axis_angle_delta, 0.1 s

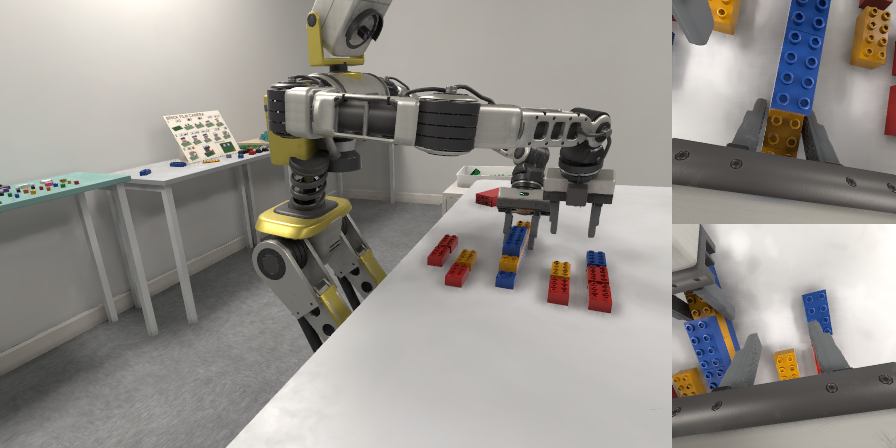R 534 -1 80, 2 26 -96, 100 -6 0, 54. L 436 49 20, -3 -55 -84, -100 6 0, 39. Base. Camera 476 -887 373, -45 84 -31, 89 45 -7

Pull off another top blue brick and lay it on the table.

right position: -4.3 0.2 0.8; rotation: 0.15 0.89 -0.44 0.3
left position: 0.0 0.1 0.0; rotation: -0.87 0.38 -0.30 0.1; gripper: 0.0
base: 0.0 0.0 0.0
